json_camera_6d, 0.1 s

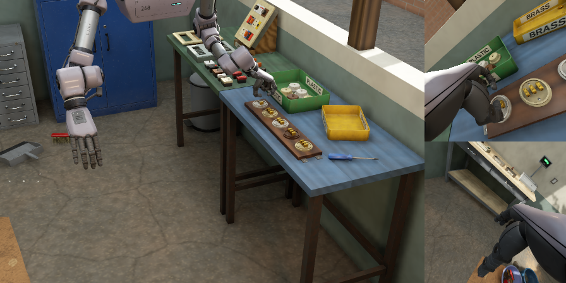R -356 36 1571, 0 86 50, 42 46 -78, 96, tips 15 -12 123, 26 105 124, 5 106 125, -16 106 122, -40 102 103. L 222 -194 2297, 0 86 50, -89 23 -39, 12, tips 16 -27 108, 23 -66 109, 5 -43 74, -11 -40 66, -27 -38 59. Base. Camera 1820, 0 -86 -50
{"right": {"position": [-0.356, 0.036, 1.571], "rotation": [0.906, -0.215, 0.365, 0.424, 0.457, -0.782], "gripper": 0.096, "thumb": [0.015, -0.012, 0.123], "index": [0.026, 0.105, 0.124], "middle": [0.005, 0.106, 0.125], "ring": [-0.016, 0.106, 0.122], "little": [-0.040, 0.102, 0.103]}, "left": {"position": [0.222, -0.194, 2.297], "rotation": [0.458, 0.446, -0.769, -0.889, 0.233, -0.394], "gripper": 0.012, "thumb": [0.016, -0.027, 0.108], "index": [0.023, -0.066, 0.109], "middle": [0.005, -0.043, 0.074], "ring": [-0.011, -0.040, 0.066], "little": [-0.027, -0.038, 0.059]}, "base": [0.000, 0.000, 0.000]}

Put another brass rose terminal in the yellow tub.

{"right": {"position": [-0.355, 0.036, 1.570], "rotation": [0.906, -0.215, 0.365, 0.424, 0.456, -0.783], "gripper": 0.096, "thumb": [0.015, -0.012, 0.123], "index": [0.026, 0.105, 0.124], "middle": [0.005, 0.106, 0.125], "ring": [-0.016, 0.106, 0.122], "little": [-0.040, 0.102, 0.103]}, "left": {"position": [0.214, -0.175, 2.315], "rotation": [0.527, 0.430, -0.733, -0.850, 0.265, -0.456], "gripper": 0.012, "thumb": [0.015, -0.027, 0.108], "index": [0.022, -0.066, 0.110], "middle": [0.005, -0.043, 0.074], "ring": [-0.012, -0.040, 0.066], "little": [-0.027, -0.038, 0.059]}, "base": [0.000, 0.000, 0.000]}
